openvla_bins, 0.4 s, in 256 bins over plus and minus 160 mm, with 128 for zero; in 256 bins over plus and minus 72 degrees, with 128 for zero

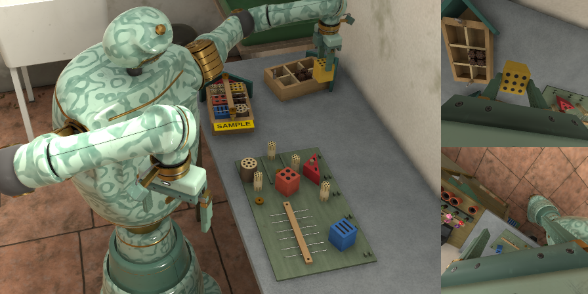R -82 125 1069, 2 74 67, -91 -27 31, 110. L 343 -278 1900, 2 75 66, 30 63 -72, 51. Base. Camera 1262, -2 -74 -67

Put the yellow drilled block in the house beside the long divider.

128 128 128 128 128 128 255 133 82 184 128 122 123 104 128 128 128
